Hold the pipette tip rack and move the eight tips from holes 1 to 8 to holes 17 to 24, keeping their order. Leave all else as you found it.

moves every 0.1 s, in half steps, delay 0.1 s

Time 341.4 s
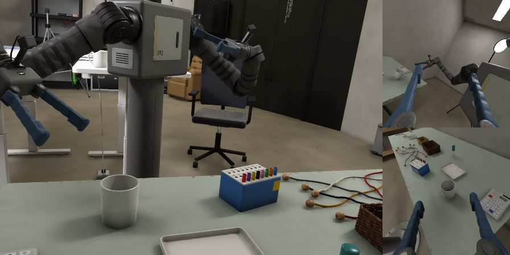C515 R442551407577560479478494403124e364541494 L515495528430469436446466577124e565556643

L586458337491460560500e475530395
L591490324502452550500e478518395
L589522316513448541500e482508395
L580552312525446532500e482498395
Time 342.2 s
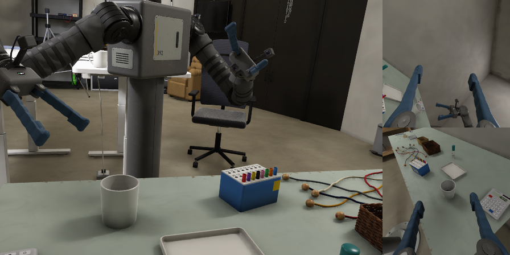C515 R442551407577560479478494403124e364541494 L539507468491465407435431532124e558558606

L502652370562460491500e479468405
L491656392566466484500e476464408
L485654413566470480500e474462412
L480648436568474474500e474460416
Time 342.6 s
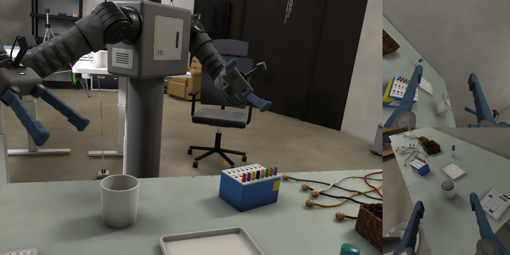C515 R442551407577560479478494403124e364541494 L538533447511500401427432492124e553553590

L479638457565478470500
L479624473564482469500
L481610489559486468500
L484596500555490468500e470464442
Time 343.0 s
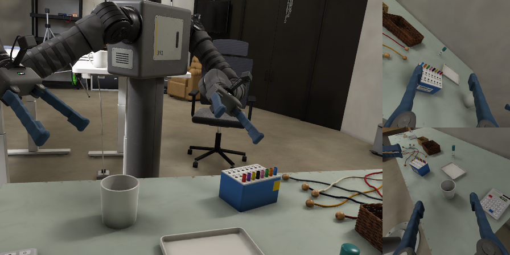C515 R442551407577560479478494403124e364541494 L534555441525532409419455462124e547548578

L489580507550492468500e473466448
L490566513546494472500e474468454
L493552515539494475500e475474461
L495540516535496477500e478478468
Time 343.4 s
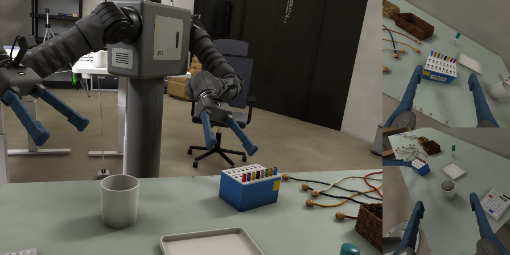C515 R441551407577560479478494403124e364541494 L532568443536550421415482450124e543542570

L499530513529498480500e481482474
L498520511523498486500e485486479
L499514509515498491500e489490487
hold
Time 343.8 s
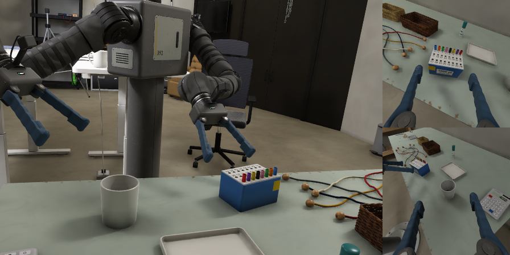C515 R442551407577560479478494403124e364541494 L532572445542557429415498447124e540540566

L499504502
hold
hold
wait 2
Le510482495
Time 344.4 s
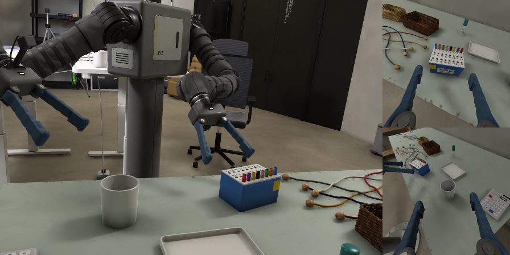C515 R441551407577560479478494403124e364541494 L532573445543557430415500447124e540539566

Le520468491
R504500498500500500460 L504500498e519462488
R519502495500496500460 L507508488e502480489
R540506489500492500460 L513516480
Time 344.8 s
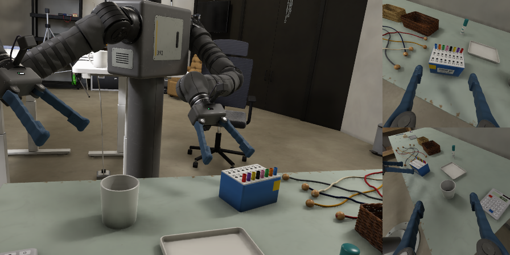C515 R442551407577560479478494403124e364541493 L532573445543557430415500447124e542535564

R570508485501486503500 L516524470
R594510480501482503460 L520526468
R615512481502480504460 L519524469
R625512483501480503460 L516520474
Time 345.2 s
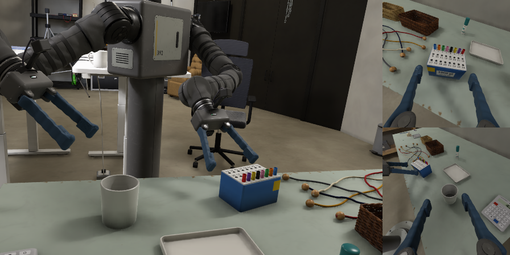C515 R454553404578561486487494401084e370538483 L535577440543557430415500447124e539533562

R633510490501478503460 L510514483
R635508494501478503500 L506510490500500500484
R635508501501478503460e568464420
R635506505501478503471e572464424
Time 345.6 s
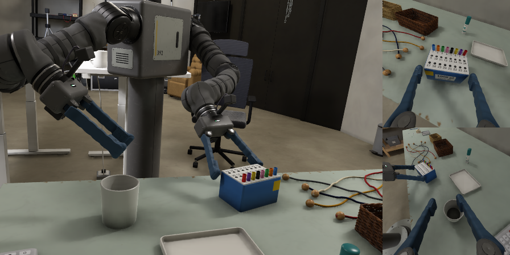C515 R477555402578563497500495400037e380531468 L537579437543557431415500447124e537533560

R634506514501480503500e578466430
R634504519501480503500e584472436
R631504524501480503500e594488445
R630502528501478503500e605506454
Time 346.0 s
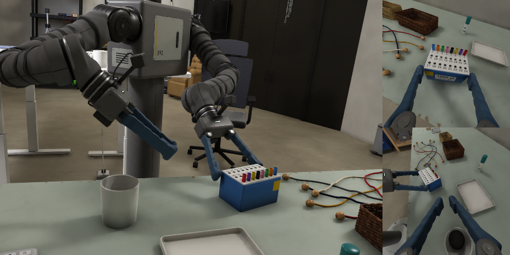C515 R500556404576565508513496401016e394526456 L537579437543557431415500447119e537533560

R632500537501478503500
R633500544501476503500
R631498550501476503500
R626498554501476503500
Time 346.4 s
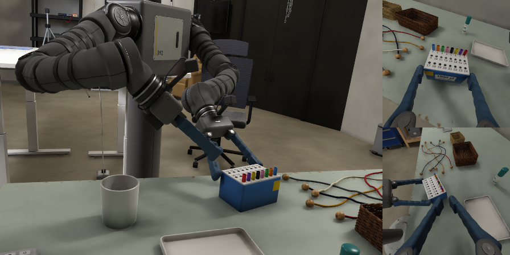C515 R523557410573566519527498404016e415529450 L537579437543557431415500447119e537533560

R623498559501474503500
R618498563501474503500
R610496565501474503500
R596498561501478503500
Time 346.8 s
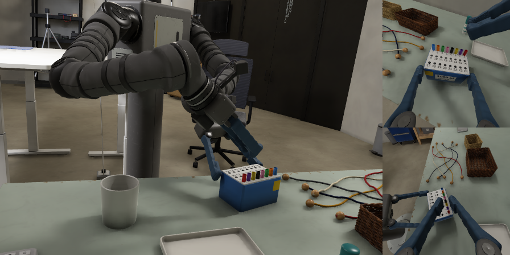C515 R544556421568567531542499409016e436529448 L537579437543557431415500447119e537533560

R567508543499484502500e575500508
R538522526499490502500
R523542516499494502500
R519554514500496500500
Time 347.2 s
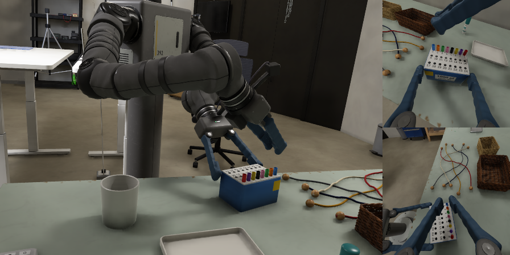C515 R555558428563568537551500414016e446530450 L537579437543557431415500447119e537533560

R518552513500496500500
R513540510
R507520504500498500500
hold
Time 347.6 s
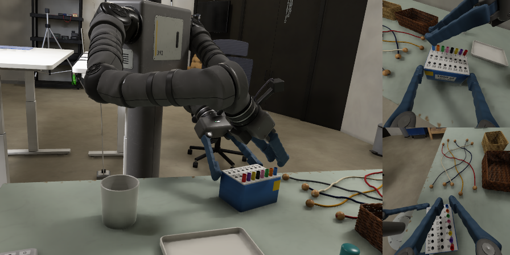C515 R558566430562568538553500415016e449532451 L537579437543557431415500447119e537533560

R500502500
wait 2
R500500500
R501508503
R501516503
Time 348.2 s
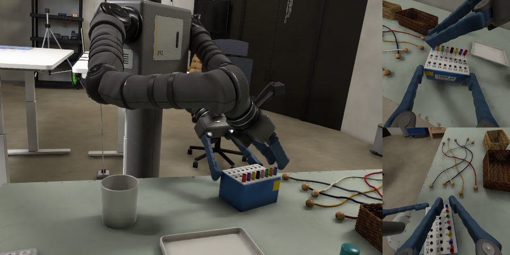C515 R558567430562568539553500415016e449532451 L537579437543557431415500447119e537533560

R501522503
R501524503
R499518502
R500512500
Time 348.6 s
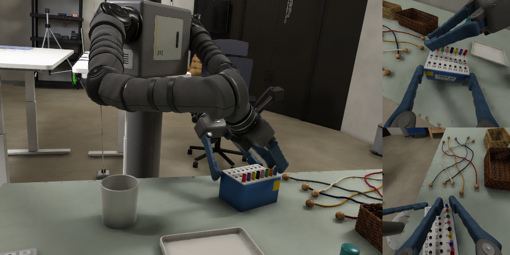C515 R558571430562568539553500415016e449534452 L537579437543557431415500447119e537533560

hold
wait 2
R500500500500500500491
hold
hold
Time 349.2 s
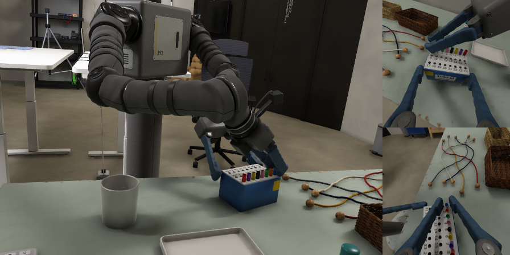C515 R558572430562568539553500415016e449534452 L537579437543557431415500447119e537533560

hold
hold
hold
R500494500
R500480500500500500497
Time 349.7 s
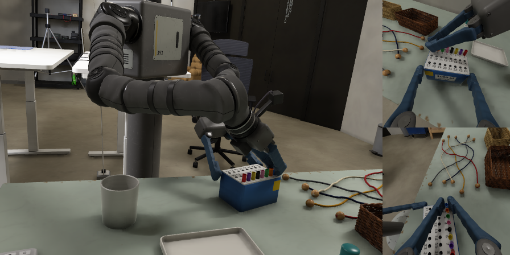C515 R558571430562568539553500415008e449534452 L537579437543557431415500447119e537533560

R500460500
R500438500
R500428500
R500430500
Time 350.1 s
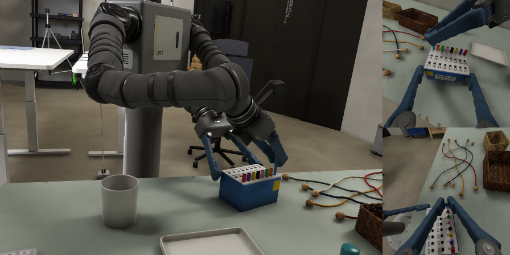C515 R559562430562568539553500415007e449530450 L537579437543557431415500447119e537533560

R497448505e500484493
R492464514e490496496
R482482529e474510500
R470496545e454520502
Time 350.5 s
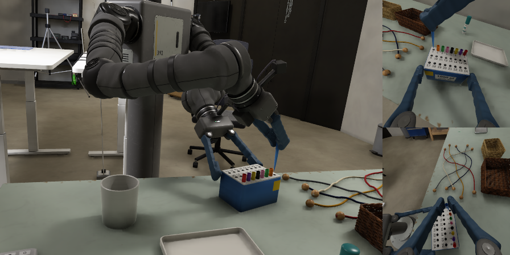C515 R557555432562568539553500415007e447529449 L537579437543557431415500447119e537533560

R466506552e449526504
R469512547
R479512534
hold
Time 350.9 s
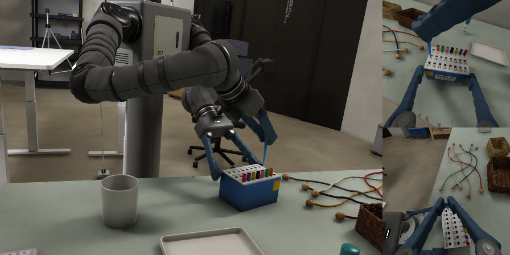C515 R552556440562568538553500415007e438533450 L537579437543557431415500447119e537533560

hold
hold
hold
R501502503
R501504503
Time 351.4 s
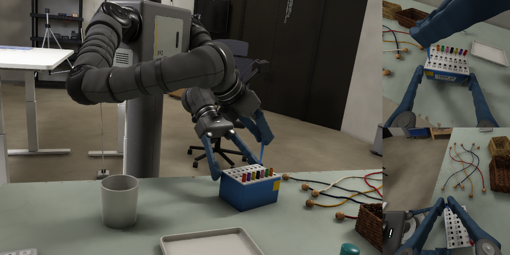C515 R552557441562568539553500415007e438533450 L537579437543557431415500447119e537533560

R501514503
R499524502
R500542500
R500554500
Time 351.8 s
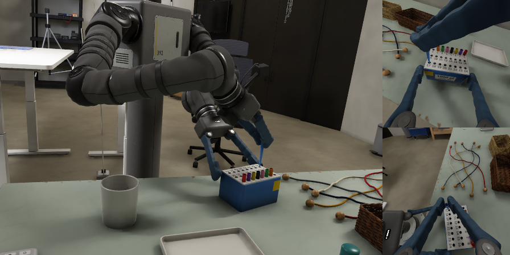C515 R552561442562568539553500415007e437535451 L537579437543557431415500447119e537533560

R500560500
R498556499
R499542497
R500528500
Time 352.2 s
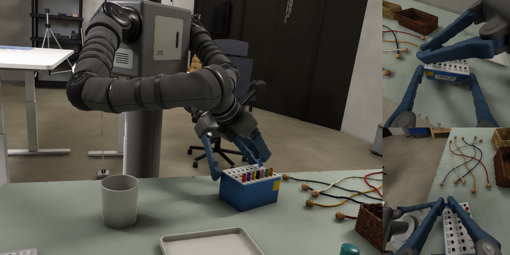C515 R552570441562568539553500415008e437538453 L537579437543557431415500447119e537533560

R500514500
hold
hold
R500502500499500502508
hold
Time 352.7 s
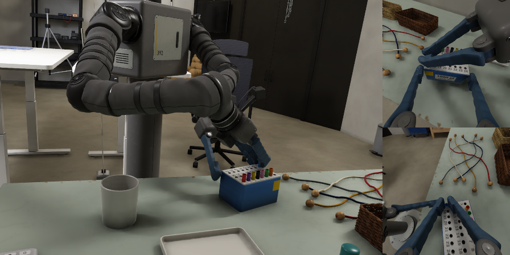C515 R552572441562568539553500415007e437539453 L537579437543557431415500447119e537533560

hold
R500502500500500500500
hold
hold
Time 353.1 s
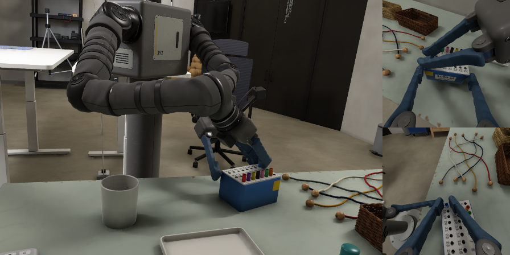C515 R552572441562568539553500415016e437539453 L537579437543557431415500447119e537533560

R500496500
R501484498
R502470497
R505464489
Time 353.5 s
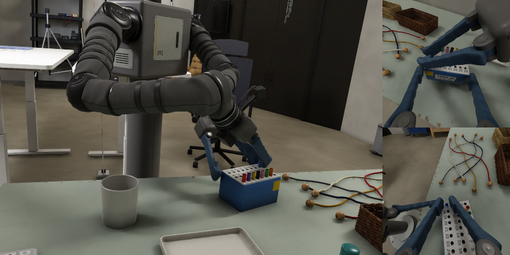C515 R552570441562568539553500415016e437538453 L537579437543557431415500447119e537533560

R506470478
R513482456
R518492440
R518504440499500502500
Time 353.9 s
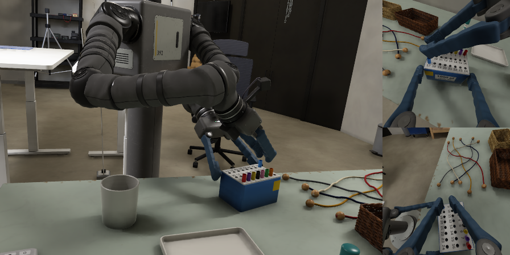C515 R554566435562568539553500415016e442534451 L537579437543557431415500447119e537533560

R515512453
R508522472
R504528486
R500528496
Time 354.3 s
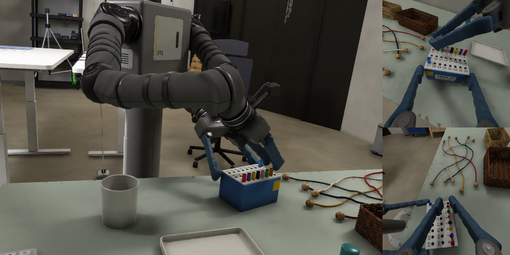C515 R555569429561569539553500415016e447532451 L537579437543557431415500447119e537533560

R501522498
R500514500
hold
hold
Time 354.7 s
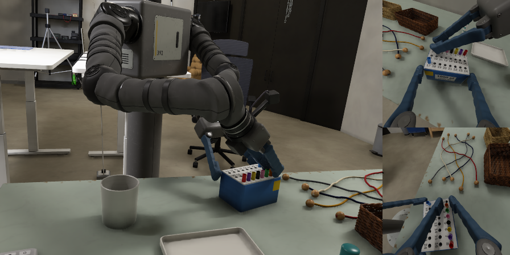C515 R555572429561569539553500415016e447533451 L537579437543557431415500447119e537533560

hold
R500498500500500500491
hold
hold
R500500500
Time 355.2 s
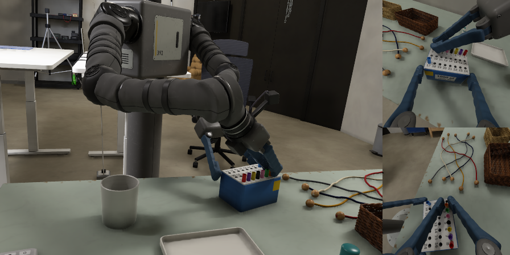C515 R555572429561569538553500415008e447533451 L537579437543557431415500447119e537533560

R500498500
R500488500
R500472500e501496498
R500448500
R500430500
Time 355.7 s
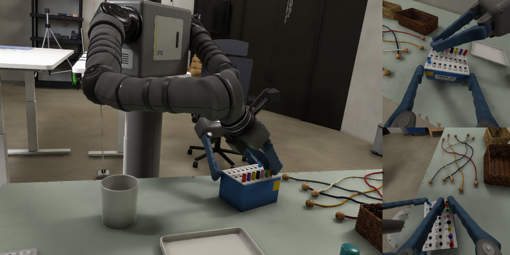C515 R555569429561569538553500415008e447532451 L537579437543557431415500447119e537533560

R500428500
R499438502
R495456509
R489472519
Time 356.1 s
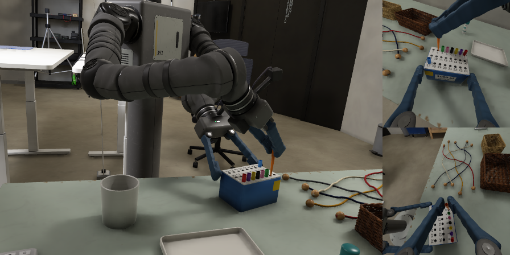C515 R555557429561569538553500415008e446528449 L537579437543557431415500447119e537533560

R475488536
R469502551
R469510551
R475514541
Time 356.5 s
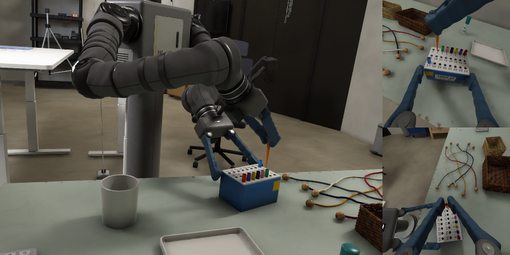C515 R551555435561569538553500415008e439530449 L537579437543557431415500447119e537533560

R484510526
hold
R498500503
hold
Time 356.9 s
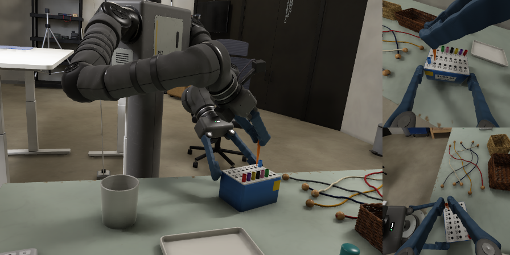C515 R549557439562569538553500415008e435532449 L537579437543557431415500447119e537533560

hold
R499502502
R498504503
R498514503
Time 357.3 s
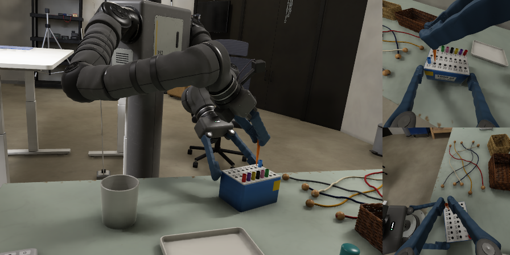C515 R549557440561569538553500415008e435532449 L537579437543557431415500447119e537533560

R499524502
R500540500e501522510
R501552498
R501558498
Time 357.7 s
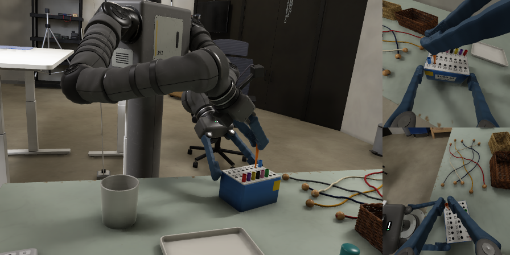C515 R548562440561569539553500415008e435535451 L537579437543557431415500447119e537533560

R501556498
R501542498
R500528500
R500514500
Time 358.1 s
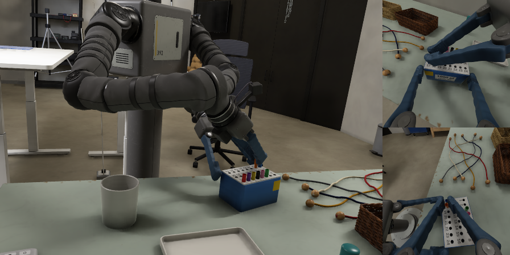C515 R549571439561569539553500415008e435538452 L537579437543557431415500447119e537533560

R500506500
hold
hold
hold
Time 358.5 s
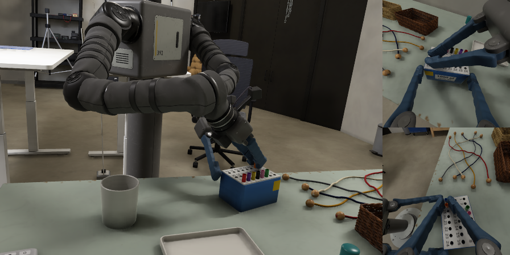C515 R549572439561569539553500415008e435538453 L537579437543557431415500447119e537533560

R500500500500500500508
hold
hold
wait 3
R500492500
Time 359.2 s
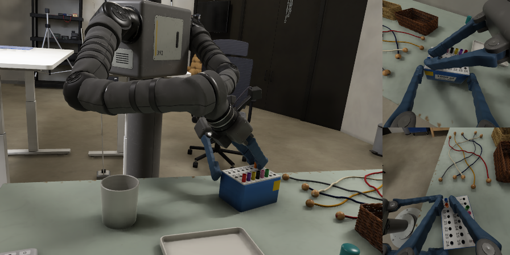C515 R549572439561569539553500415016e435538453 L537579437543557431415500447119e537533560

R500476500
R501466494
R505466484
R511476467
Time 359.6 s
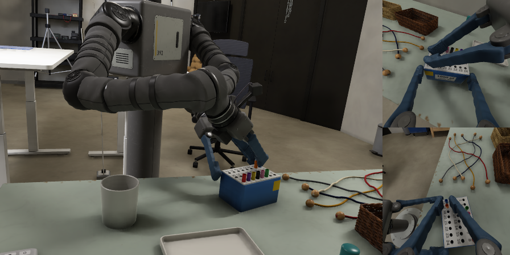C515 R549568439561569538553500415016e436536451 L537579437543557431415500447119e537533560

R516488447499500502500
R519498439
R517508445
R512518461
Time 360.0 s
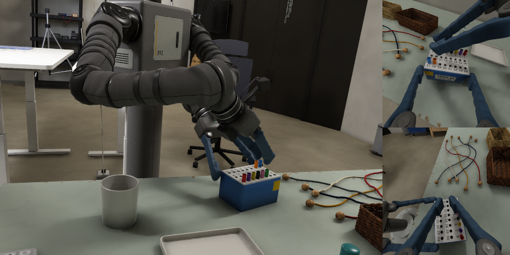C515 R551566430561569539553500415016e443532450 L537579437543557431415500447119e537533560

R507528481
R502528492
R499526497
R500516500
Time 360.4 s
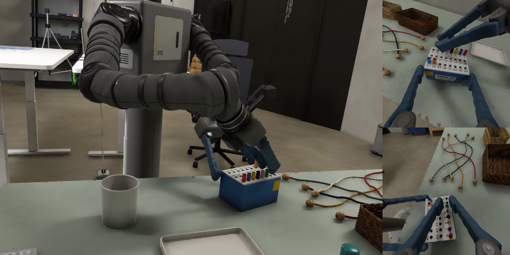C515 R552570427561569538553500415016e445532451 L537579437543557431415500447119e537533560

R500508500
hold
hold
R500500500500500500491
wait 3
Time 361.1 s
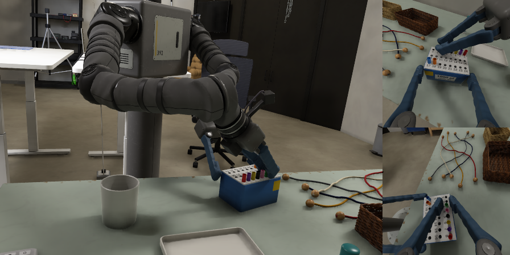C515 R552572427561570538553500415016e445533451 L537579437543557431415500447119e537533560

hold
hold
hold
hold
R500498500500500500497
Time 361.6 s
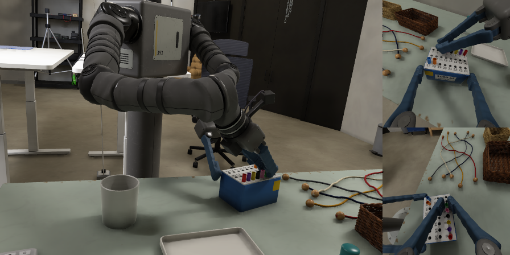C515 R552572427561569538553500415008e445533451 L537579437543557431415500447119e537533560

R500486500
R500470500
R500448500
R500432500e501478491
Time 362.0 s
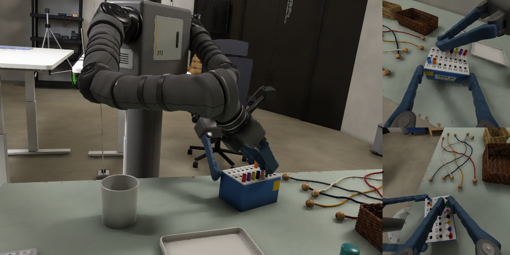C515 R553567427561569538553500415007e445531450 L537579437543557431415500447119e537533560

R498430499
R500438500
R495456509
R489472519
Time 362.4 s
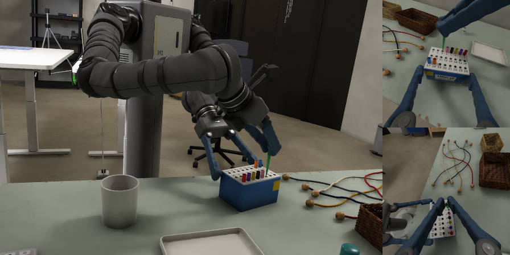C515 R552557427561570538553500415007e445527448 L537579437543557431415500447119e537533560

R477488538
R467502550
R468510553
R475514541
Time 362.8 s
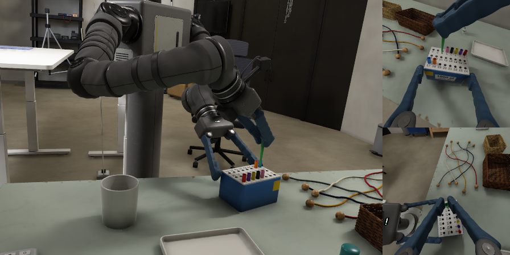C515 R548556434561570538553500415007e436530449 L537579437543557431415500447119e537533560

R484510526
hold
hold
hold
